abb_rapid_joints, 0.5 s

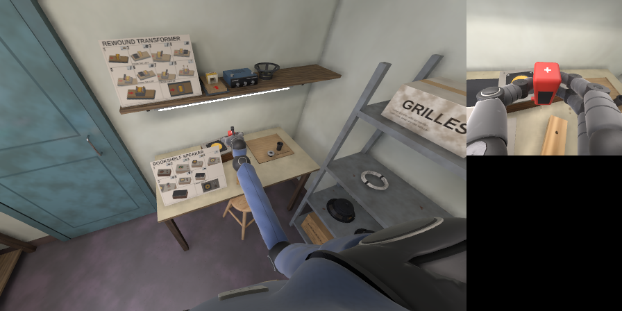R joints 13 5 -3 104 14 -55 86, 945 -313 1076, 87 -16 -47, -15 -99 5, 35, tips 0 -27 175, 15 30 178, -15 30 178. Torso joints 934. Base. Head -20 44. Camera 133 -33 1753, 67 -24 -70, -34 -94 0
MoveAbsJ [13.3,4.9,-3.0,103.8,14.1,-55.2,85.7], vmax, fine, tool0;
g_MoveTo 35.1;
Set_thumb [0.0,-27.4,174.8];
Set_index [15.2,30.2,178.3];
Set_middle [-15.2,30.3,178.3];
Set_torso [934.4];
Set_base [0.0,0.0,0.0];
Set_head [-19.8,44.4];

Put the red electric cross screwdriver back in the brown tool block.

MoveAbsJ [11.1,8.2,-9.2,106.8,41.0,-58.8,77.1], vmax, fine, tool0;
g_MoveTo 20.2;
Set_thumb [0.0,5.0,160.8];
Set_index [15.2,2.2,168.3];
Set_middle [-15.2,1.6,167.9];
Set_base [-0.1,0.0,0.0];
